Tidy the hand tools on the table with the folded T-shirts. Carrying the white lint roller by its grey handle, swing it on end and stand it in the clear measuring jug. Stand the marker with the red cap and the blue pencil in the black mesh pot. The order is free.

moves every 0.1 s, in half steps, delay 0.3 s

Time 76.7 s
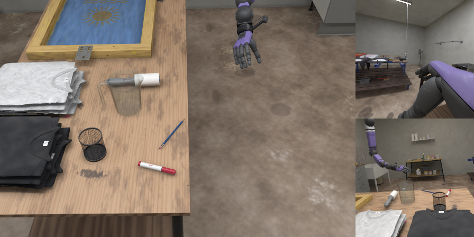C546 R573726539533568435443459429093t515490622i521603619m504605623r487605619l472601598e604663653

hold
B500502500
B500507500
B500515500
B500524500
B500532500
B501540500
B501546500
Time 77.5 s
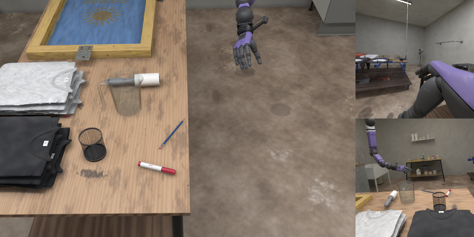C546 R573726535533568435443459429093t515490622i521603619m504605623r487605619l472601598e604663648

B500553500
B500558499
B501563499
B501568500
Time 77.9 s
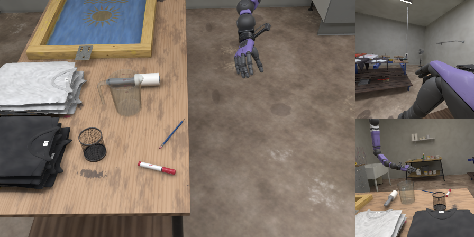C546 R573726517533568435443459429093t515490622i521603619m504605623r487605619l472601598e603663630

B500572500
B500575500
B500576499
B501577500
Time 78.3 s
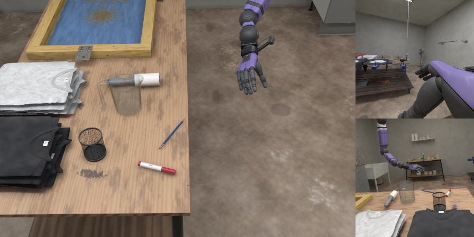C546 R572726490533568435443459429093t515490622i521603619m504605623r487605619l472601598e603663603

B501578500
B500578500
B500577499
B501574499
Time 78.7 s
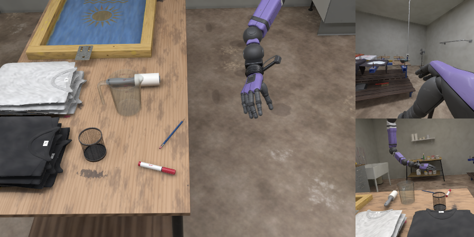C546 R571726463533568435443459429093t515490622i521603619m504605623r487605619l472601598e602663572

B501571500
B500566500
B500562500
B500557500
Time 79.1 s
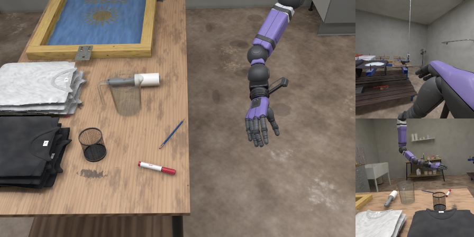C546 R570726432533568435443459429093t515490622i521603619m504605623r487605619l472601598e601663542

B500551500
B500544500
B500537500
B500530500
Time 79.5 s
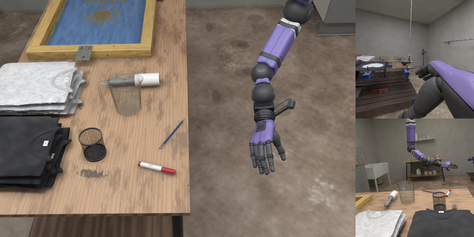C546 R570726405533568435443459429093t515490622i521603619m504605623r487605619l472601598e601663519

B500522500
B500514500
hold
hold
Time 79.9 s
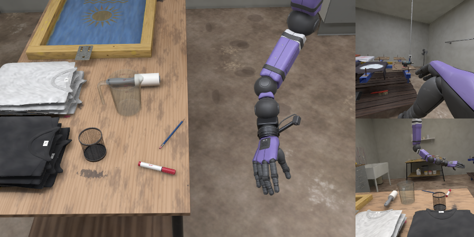C546 R569726393533568435443459429093t515490622i521603619m504605623r487605619l472601598e600663506

hold
hold
hold
hold
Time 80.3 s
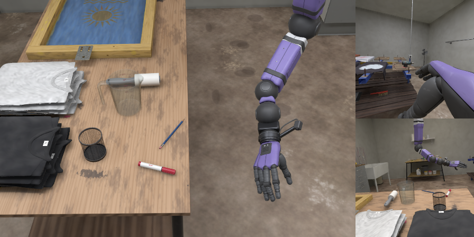C546 R569726391533568435443460429093t515490622i521603619m504605623r487605619l472601598e600663504

Ri499500500m500494501r500499500
Ri497500500m500474499r500482503l500494503
Ri495500500m501447484r501452496l501474507
Rm502443468r502438475l507445495
Ri497500500m502460467r503449462l509442475
Rr503473464l508460467
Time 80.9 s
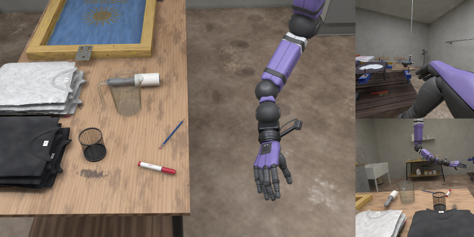C546 R569726391533568435443459429085t515490622i518603619m504576621r488584622l472592603e600663504

Rm501495490r501491483l503485477
Rr501498495l503496489
R497500501t500504500i500496501r500499495l502499496
R486494506505500504500t500512500i500489503
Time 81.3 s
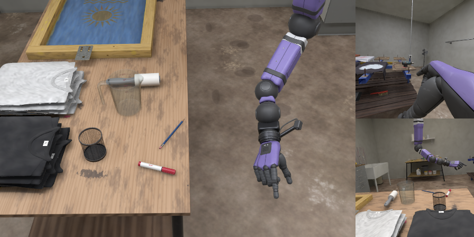C546 R569726391533568435443459429065t515490622i515603619m506537589r491533584l480534578e600663504

R471488515511500510500t500512500
R455480523515500514500t500510499i500492502
R447478527518500518500t500510492i499492496
R433472532523500522500t500511486i500487484
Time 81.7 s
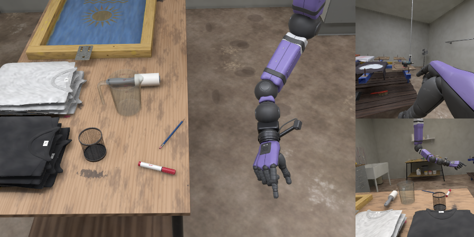C546 R567725393531571437444460428051t515500622i515594621m506537587r491532579l482532571e602663504

R424468536527498527500t501511487i501488484
R416466539529498528500t501511490i502491488
R415466541529500528500t500505497i500500501
R415466541528500529500t500509497i501493497m500499498r500499496l501500498
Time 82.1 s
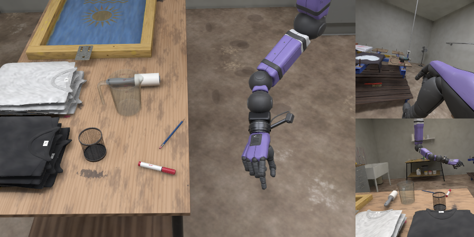C546 R556721398521582446449463423032t516512612i515582613m506537587r491532579l482532571e606662502

R415468541530500530500t500504498i500498498m500499500r500500499l500500501
R414468540531500528500i501499497m500500501l500500501
R414468538531500528500t500499500i500498499
R415470541529498528500t501505499i502490497m500499498r500499497l501500498
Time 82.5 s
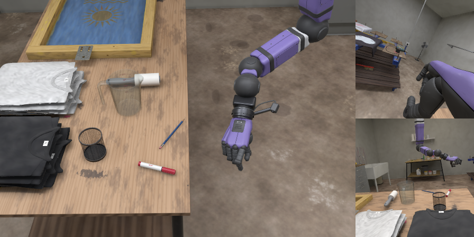C546 R538715407504593463456469416018t516522606i516575606m506536586r491531578l482532569e605663498

R415472541529498528500t501500500i500498501m499500500r500500499l500500501
R415474541530500530500i500501501
R417474537530500530500m500501501
R422478537527500527500l501501501
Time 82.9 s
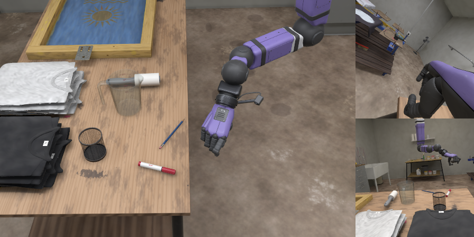C546 R520709415485597483462478410012t517525604i518569604m506536586r491531577l482532569e599664494

R422478535525500526500
R435484533523500522500
R442488527522500520500
R450492525516500517500
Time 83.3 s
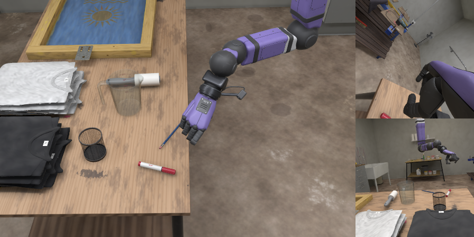C546 R501703424464593503466490406016t517523605i517572605m506536587r491532578l482532571e594664492

R458496522515500514500
R467498517512500512500
R475500510509500509500
R486500506
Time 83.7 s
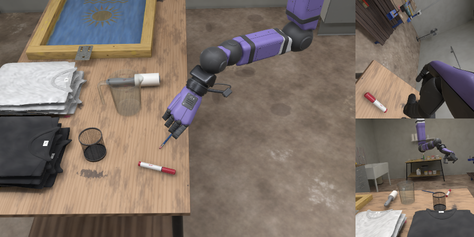C546 R491701429454588513467497406016t517523605i517572605m506536587r491532578l482532571e590665491

hold
hold
hold
hold
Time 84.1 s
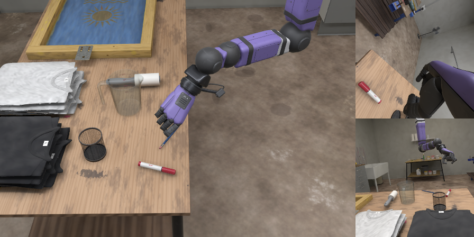C546 R486701431450585517467500405016t517523605i517572605m506536587r491532578l482532571e589665490

R500506500
R500516500e502516501
R502528501e502530501
R502538501e502542501
R500546500e502544501
R498558499e502546501
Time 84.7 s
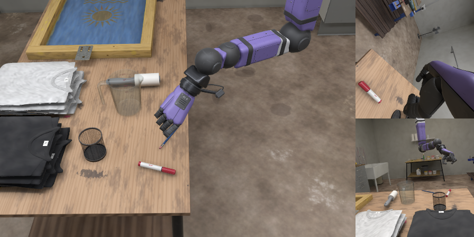C546 R486704432450585517467500405016t517523605i517572605m506536587r491532578l482532571e589667490

R500554500e500546500
R500546500e500546500
R500544500e500546500
R500544500e500546500
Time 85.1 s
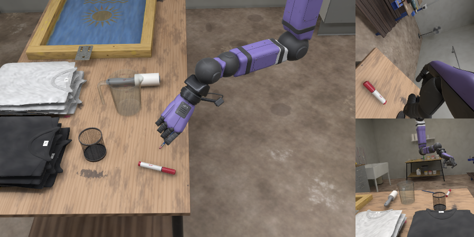C546 R486715432450585517467500405016t517523605i517572605m506536587r491532578l482532571e589676490

R500544500e500546500
R500544500e500546500
R500546500e500546500
R500546500e500546500
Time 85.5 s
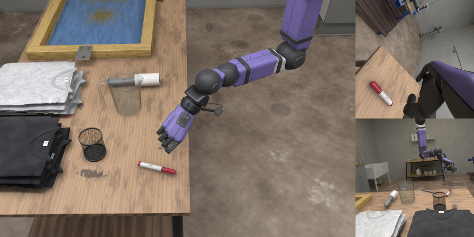C546 R486723432450585517467500405016t517523605i517572605m506536587r491532578l482532571e590686490

R500546500e500546500
R500546500e500546500
R500544500e500546500
R500544500e500546500
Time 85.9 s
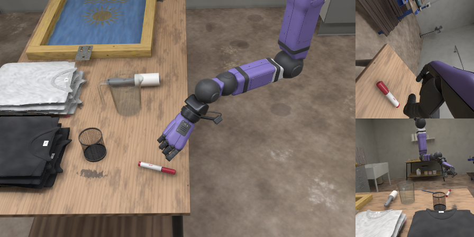C546 R486733432450585517467500405016t517523605i517572605m506536587r491532578l482532571e590695490

R500546500e500546500
R500546500e500546500
R500544500e500546500
R500538500e500546500
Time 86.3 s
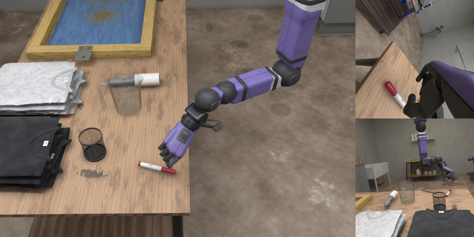C546 R486742432450585517467500405016t517523605i517572605m506536587r491532578l482532571e590704490

R500530500e498544499
R500520500e498530499
hold
hold
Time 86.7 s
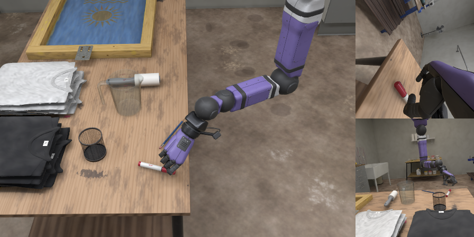C546 R486749432450585517467500405016t517523605i517572605m506536587r491532578l482532571e589713490

hold
hold
R496516500
R491530500
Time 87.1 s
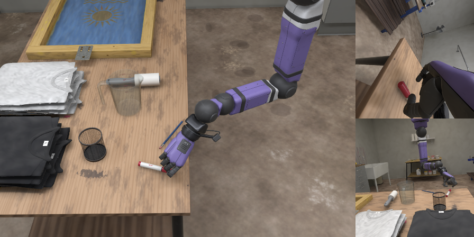C546 R486751432450585517467500405016t517523605i517572605m506536587r491532578l482532571e589715490

R490540502
R495540502
R497536501
R500528500
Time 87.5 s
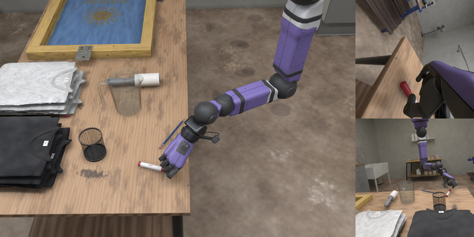C546 R485755432450585517467500406016t517523605i517572605m506536587r491532578l482532571e589715490

R500520500
R500516500
Ri499502501
hold
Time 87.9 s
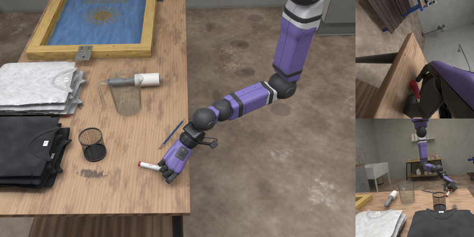C546 R485761432450585517467499406016t517523604i517571604m506536586r491532578l482532571e589715490

R503514504i499503502
Rt501499501i499504503
hold
R503512504
R505508504i499505503
R505504504t502504500i500498502
Ri500497501
Rt501505500i501495500
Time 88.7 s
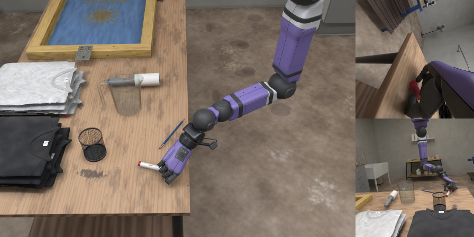C546 R484761431450585516467499405015t516523604i517571604m506536586r491532578l482532571e589715490

Ri501495500
Rt500502500i501495500
Rt500502500i501495500
Rt500502500i501495500
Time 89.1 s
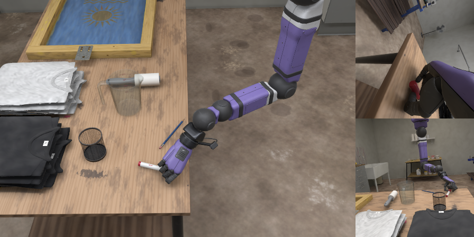C546 R485761432450585517467499405010t518528604i517569605m506536586r491532578l482532571e589715490

Rt500502500i501495499
Rt500503500i501495499
Ri501495499
Rt500499499i500499499
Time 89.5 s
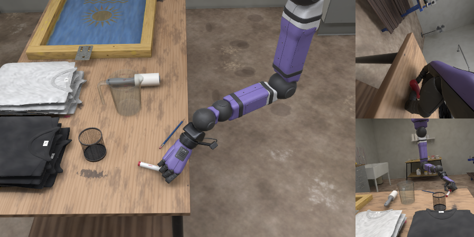C546 R484760431450585517467499406006t518530604i518565605m506536586r491532578l482532571e589715490

Rt500502498i500496498m500499498r500499497l501500498
Rt500506497i501493497m500498496r500499496l501499496
R504506502t501507497m500498496r500499496l502499496
R504498502t501507497i501492497m500498496r500499496l502499496
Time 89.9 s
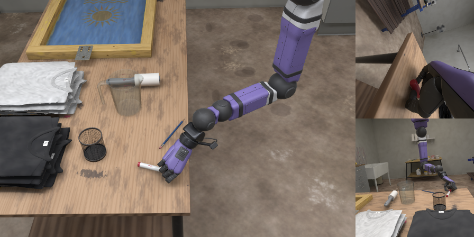C546 R485761432450585517467499406004t518531604i518564604m506536586r491532578l482532570e589715490

R501486503500502500500t501507498m500498496r500499496l502500496
R496470505496504498500t500506498i501494498m500499496r500499496l501499496
R488458505492508498500t500503499i501497499m500499496r500499496l501499496
R482454509487512496500t500502499m500499496r500499496l501500497
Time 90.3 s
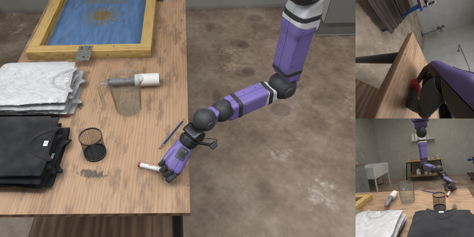C546 R485760432450585517467500406000t518533603i519561604m506534581r491530573l483531564e589715490

R480456513481516493500i500497499m500499496r500499496
R475458514478518491500m500500497r500499496l500501499
R473458514473522491500i500496498m500500498r500500497
R472456515470524492500
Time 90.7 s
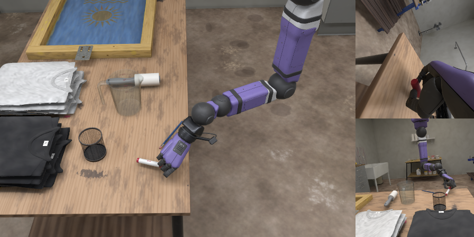C546 R483753433453587514461494408000t518534604i519562604m507532577r492529570l484530560e587715489

R470456516469524491500
R468458520468524489500
R466458519468524489500
R466458519468524489500
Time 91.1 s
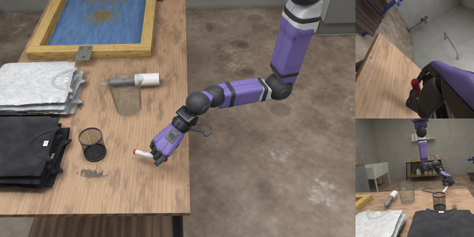C546 R478744436460591504447480418000t518534604i518562605m507532574r492529567l483531559e584715489

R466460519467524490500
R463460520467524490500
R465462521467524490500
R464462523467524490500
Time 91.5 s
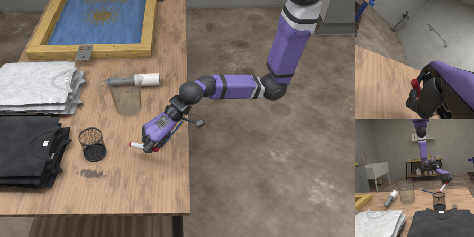C546 R470735439467594488431467436000t518534604i518562605m507532574r492529567l483531559e578714488

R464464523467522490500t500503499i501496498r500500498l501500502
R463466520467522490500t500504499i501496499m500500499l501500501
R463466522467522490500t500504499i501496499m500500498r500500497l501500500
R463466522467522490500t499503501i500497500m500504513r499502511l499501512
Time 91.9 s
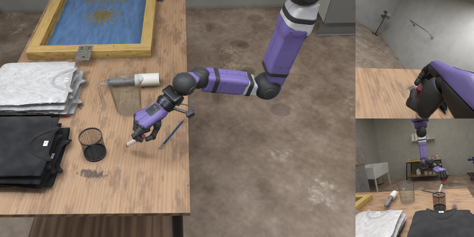C546 R463727443470591471419460457000t518535603i519558603m507532574r492529567l483531559e573713489

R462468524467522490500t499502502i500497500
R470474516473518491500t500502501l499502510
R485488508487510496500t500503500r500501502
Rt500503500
